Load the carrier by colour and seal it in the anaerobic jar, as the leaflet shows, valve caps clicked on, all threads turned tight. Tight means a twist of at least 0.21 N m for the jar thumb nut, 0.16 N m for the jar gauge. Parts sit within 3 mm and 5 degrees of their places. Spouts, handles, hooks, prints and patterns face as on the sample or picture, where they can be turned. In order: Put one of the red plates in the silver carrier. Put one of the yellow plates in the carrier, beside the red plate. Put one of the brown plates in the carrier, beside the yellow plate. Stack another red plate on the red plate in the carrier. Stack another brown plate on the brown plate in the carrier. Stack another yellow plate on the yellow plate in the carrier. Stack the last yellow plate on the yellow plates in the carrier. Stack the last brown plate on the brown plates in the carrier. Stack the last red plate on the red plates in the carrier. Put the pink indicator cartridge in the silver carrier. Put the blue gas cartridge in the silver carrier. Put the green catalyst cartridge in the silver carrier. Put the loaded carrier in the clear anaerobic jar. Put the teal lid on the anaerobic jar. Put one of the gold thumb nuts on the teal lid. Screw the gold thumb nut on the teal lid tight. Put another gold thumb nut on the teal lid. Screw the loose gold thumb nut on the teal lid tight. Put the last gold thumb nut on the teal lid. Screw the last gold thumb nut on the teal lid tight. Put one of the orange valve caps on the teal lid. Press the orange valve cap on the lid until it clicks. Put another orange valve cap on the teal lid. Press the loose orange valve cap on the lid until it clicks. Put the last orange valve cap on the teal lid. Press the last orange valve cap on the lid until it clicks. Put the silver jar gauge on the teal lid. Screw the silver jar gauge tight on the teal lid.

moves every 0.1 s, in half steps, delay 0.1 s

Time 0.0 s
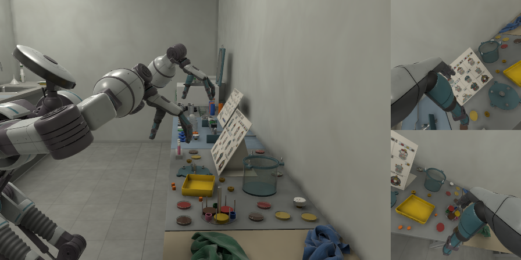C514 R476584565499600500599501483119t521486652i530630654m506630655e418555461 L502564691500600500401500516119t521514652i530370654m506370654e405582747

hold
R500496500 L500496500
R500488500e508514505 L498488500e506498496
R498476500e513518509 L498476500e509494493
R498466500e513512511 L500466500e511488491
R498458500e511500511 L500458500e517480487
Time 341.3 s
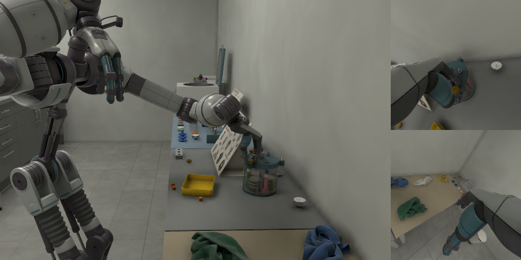C514 R443529474499600500552501414119t521486652i530630654m506630655e348515426 L557614586501600499426500432025t521464653i533420655m509418655e495575674

L498500504502546502500t501487496i499506498m500507497e507444560
L496502502500582502500
L498498502498604502500t500489497i500504499m500506498
L498498504498616500500t498490498
L498498504498616500500
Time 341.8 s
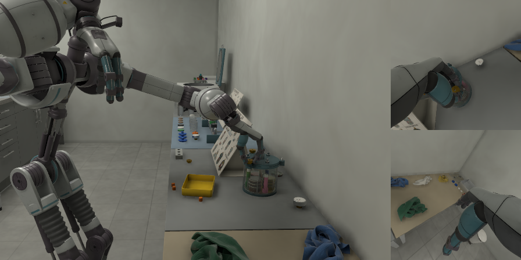C514 R443529474499600501552501414119t521486652i530630654m506630655e348516426 L557614587499600501400499495017t524460652i533423653m509421653e492564694

L498498502498608500500
L500500502498598500500t496490497
L500500502496590500500
L500500502496582500500e492476527
L502498502496576500500
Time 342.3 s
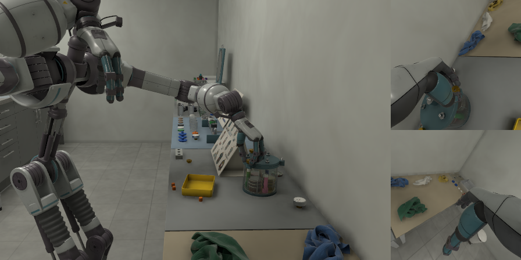C514 R443529474499600501552501414119t521486652i530630654m506630655e348516426 L556614587499600501425499566017t524459652i534423653m509421653e487560706

L502498502498572500500
L502498500498568500500
L502498500498546500500t497495498i499502499m500504499
L502498498498502500500t500499500i500501500m500501500
L502500498498460500500t500501500i500499500m500499500
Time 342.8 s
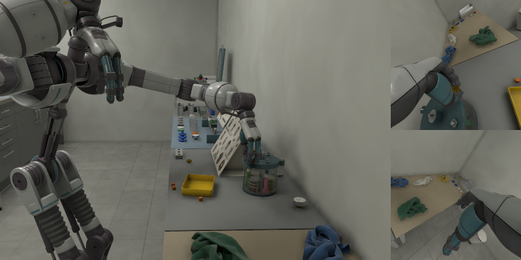C514 R443529474499600500552501414119t521486652i530630654m506630655e348516426 L557614588500600501463499593018t524460652i533423653m509421654e488557706

L500500498498436500500e485534507
L500500498498426500500i500498500m500499500e479570494
L500502496500420500500t500500499i500498500m500499500e478594474
L502500498500410498500t500501500m500499500e489580459
L500500496502404498500
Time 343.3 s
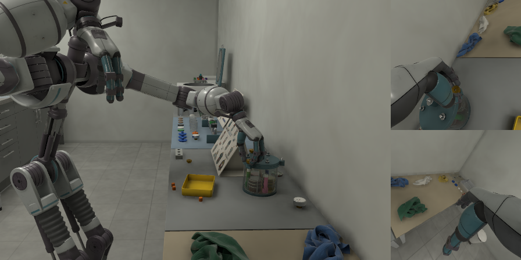C514 R443529474499600500552501414119t521486652i530630654m506630655e348516426 L557614587499600499414499551023t524463652i534420654m509418654e484572703

L500500496502396498500m500500499
L502498496502388500500t498503501i500498501m500500501
L502500496502382500500t498503501e531538385
L502500496504386500500t498501501
L500500496504410500500t499497500i500503500m500503500e524518398
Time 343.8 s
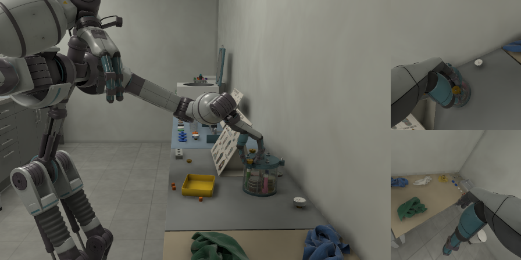C514 R443529474499600500552501414119t521486652i530630654m506630655e348516426 L557613587500600498410499457027t522466653i534418654m509418655e489582680

L498502496504438502500i500501500m500502499e531472439
L500500500504458502500t500492498i500503499m500504498e544422478
L500500502504476500500t501488497i499505499m499507498e536430493
L498500502502490500500t501486496i499506498m499508497
L500500500500498502500
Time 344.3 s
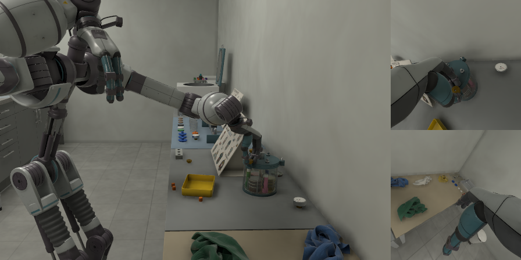C514 R443529474499600500552501414119t521486652i530630654m506630655e348516426 L557614587501600500430501429018t522461653i533423654m509421654e496572673

Lt501487496i499504499m500506498
L500498502500504502500
L498498502500518500500t502479493i499508498m500510497
L498498504500532500500t502474490i499511496m499513495
L498498504500540500500t502470488i498513495m499514494
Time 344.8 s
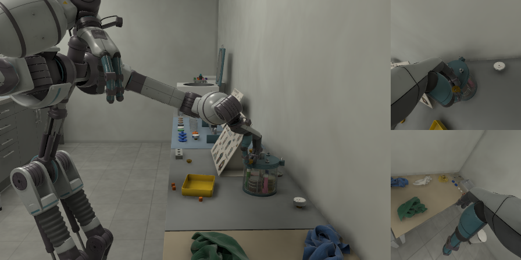C514 R443529474499600501552501414119t521486652i530630654m506630655e348516426 L557614587500600500425500434017t523460653i533423654m509422654e496572674

L500498502500540500500t501469487i498514495m500514494e494482547
L500496500498542500500t500469488
L500496502498542500500
L500496500498542500500t499470488
L500498500500542500500
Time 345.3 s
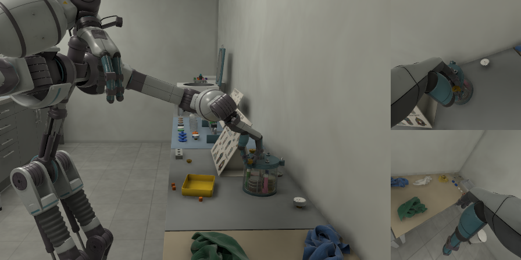C514 R443529474499600501552501415119t521486652i530630654m506630655e348516426 L557614587500600500406500465015t525459653i534424653m509423654e494569685

L500498500500544500500
L500496500498544500500e488482545
L500496500498542500500
L500498498498540500500t495470487m499512495
L500500498500496500500
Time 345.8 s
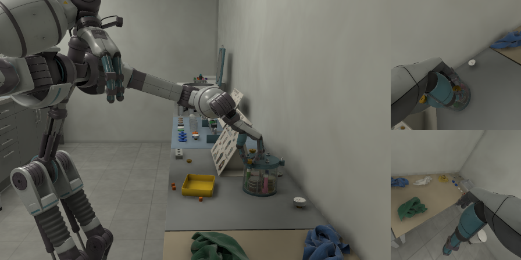C514 R443529474499600500552501415119t521486652i530630654m506630655e348516426 L557614588500600500400500503014t529459652i534423654m508425653e491565697

Lt491470487m500511495
hold
hold
Lt492471488
hold
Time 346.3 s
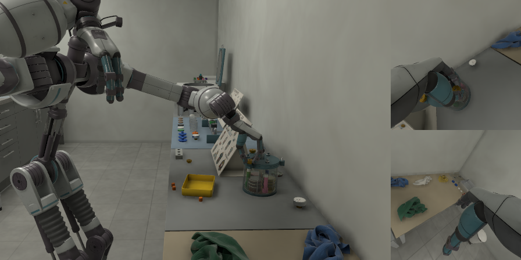C514 R443529474499600500552501414119t521486652i530630654m506630655e348516426 L557614587500600500400500495015t527458652i534423654m508424653e491566695

Lt496477491i498512496m500510496
Lt497491498i499505499m500504499
Lt500501500i500499500m500499500
hold
L500500500i500499500m500499500
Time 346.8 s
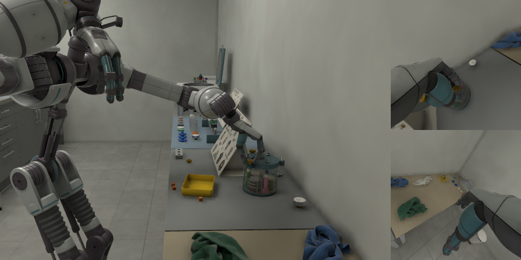C514 R443529474499600500552501414119t521486652i530630654m506630655e348516426 L557614587500600500400500495019t528461653i534421654m508422654e491566695

Lt499500500i500499500m500499500
Lt499502500i500497500m500498500
Lt497507500i500494500m501494500
Lt495508500m501493500
Lt495505500m501496500
Li500500501
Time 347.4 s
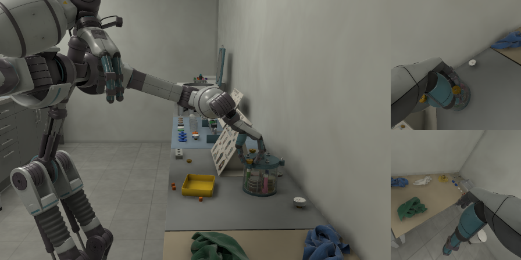C514 R443529474499600500552501414119t521486652i530630654m506630655e348516426 L557613587500600500400500495033t523468653i534415654m508415654e491566695

hold
hold
L500484500
L497466506
L484452525500498500500e498474524
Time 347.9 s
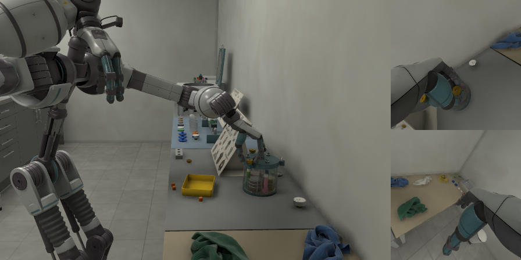C514 R443529474499600501552501414119t521486652i530630654m506630655e348516426 L557610588500600500400500495032t522468653i534416655m509415654e492565695

L468454547500496500500e488470547
L454472572500494500500
L443496589500494500500
L438520597500494502500
L438532597500492502500t499501501i500499500
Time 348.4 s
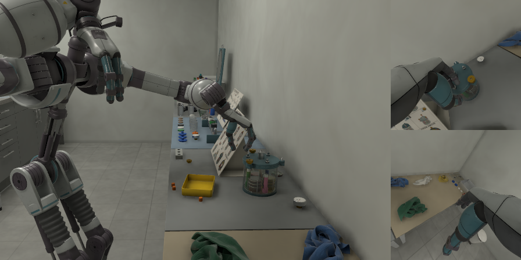C514 R443529474499600501552501415119t521486652i530630654m506630655e348516426 L545606606500600500400500490032t522468653i534416655m509415654e483561713

L442538595500492502500e435484588
L441542593500494502500e431478586
L441540591500494502500e428476582
L439542591500494502500e426474578
L439540593500492500500e424466574
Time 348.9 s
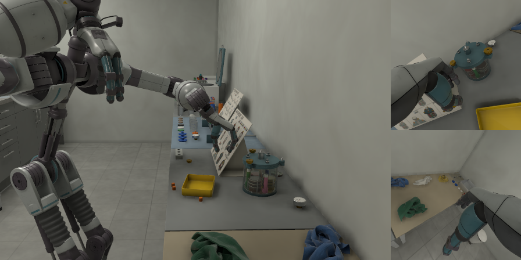C514 R443529474499600501552501414119t521486652i530630654m506630655e348516426 L531615627500600500401500485034t521469654i534415655m509415654e469557731

L441540593500492500500
L441540593500494502500
L441542593500494502500i500499500m500499501
L441540591500494500500
L441540591500492500500t500500499
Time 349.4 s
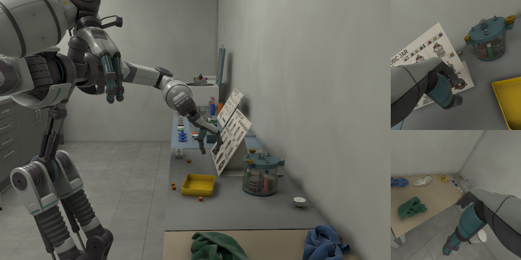C514 R443529474499600501552501414119t521486652i530630654m506630655e348516426 L514626654500600500402500479035t521469654i534414655m509414655e444544752

L441540591500492500500
L439540593500494502500
L439542593500494502500t500501500
L443540591500494500500
L447540583500494500500
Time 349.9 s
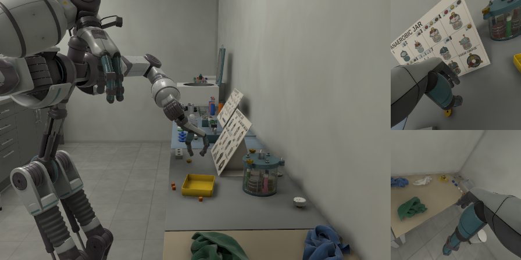C514 R443529474499600501552501414119t521486652i530630654m506630655e348516426 L499636678500600500404500473035t521470653i534414655m509414655e427526761

L454536572500494500500
L466528553
L479520534
L489512517500498502500
hold
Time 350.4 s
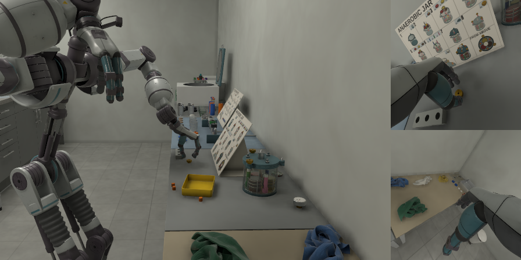C514 R443529474499600501552501414119t521486652i530630654m506630655e348516426 L491643690500600500405500470035t521470653i534414655m509414655e421519762

hold
hold
hold
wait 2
L502508500
L502518500
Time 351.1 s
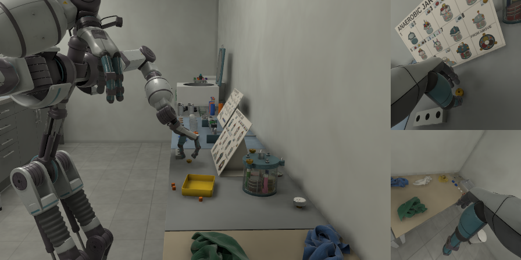C514 R443529474499600500552501414119t521486652i530630654m506630655e348516426 L491643690500600500405500470035t521470653i534414655m509414655e421519762

L502526500
L502526498
L500522500
L500514500
L500508500
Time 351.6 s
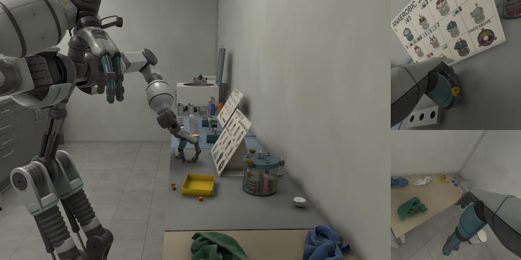C514 R443529474499600500552501414119t521486652i530630654m506630655e348516426 L491649690500600500405500469035t521470653i534414655m509414655e423523762

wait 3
Lm500500499
hold
L498502500
hold
hold
L500500500
Lt500499500i500503499
Lt500496500i500506499m500504500
hold
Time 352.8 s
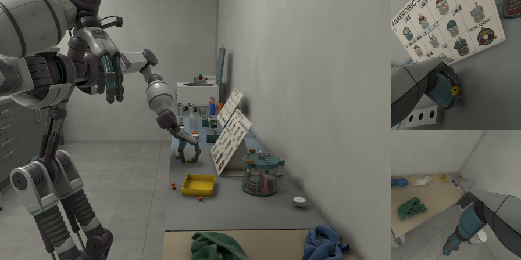C514 R443529474499600500552501414119t521486652i530630654m506630655e348516426 L491649690500600500405500470034t521470653i534416654m509414654e423523762

Lt500496500i500504500
L500500502t500496500i500503500m500504500
Li500503500
Lt500496500i500504500m500504500
Lt500496500m500504500
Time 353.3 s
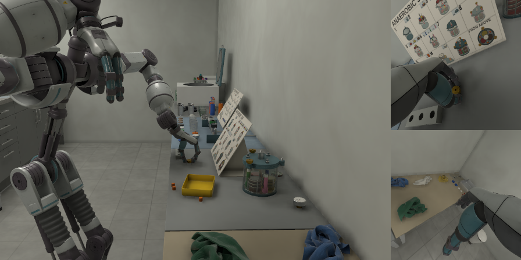C514 R443529474499600500552501414119t521486652i530630654m506630655e348516426 L491649690500600500405500470022t522464653i534422654m509421654e423523762

Lt500499500i500504500m500504500
Lt500497499i499500500m500500499
Lt501491498i499502499m500502499
Lt501485496i499504498m500504498
Lt501486496i499506498m500506498
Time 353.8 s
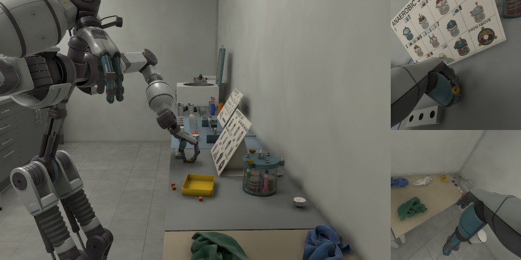C514 R443529474499600500552501414119t521486652i530630654m506630655e348516426 L491649690500600500405500470019t522461653i533423654m509422654e423523762

Lt501487496i499508498m500507497
hold
hold
L504484496
L511468491
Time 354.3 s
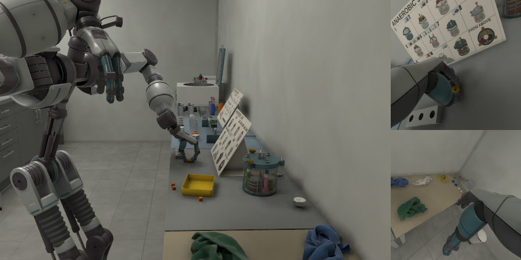C514 R443529474499600500552501414119t521486652i530630654m506630655e348516426 L491649690500600500405500470017t522460653i534424654m509422654e423523762

L528452478
L545444462500498500500
L560434449500496500500
L566430442
L567428440500498500500
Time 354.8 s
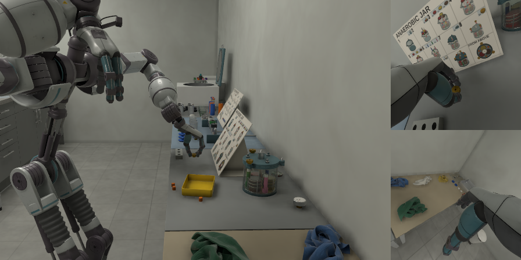C514 R443529474499600500552501414119t521486652i530630654m506630655e348516426 L501635681500600500405500468017t522460653i534424654m509422654e427526761

L567428440500498500500
L570426442500496498500
L570426442
L570428442500496500500e564542469
L568428442e569538462
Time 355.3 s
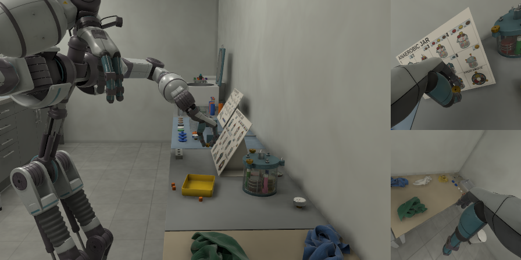C514 R443529474499600500552501414119t521486652i530630654m506630655e348516426 L518617666500600499406500466017t522460653i534424654m509422654e440537755

L569426440502498500500e575536458
L567428440502498500500
L568428442500496498500
L568428442500496498500
L567428440
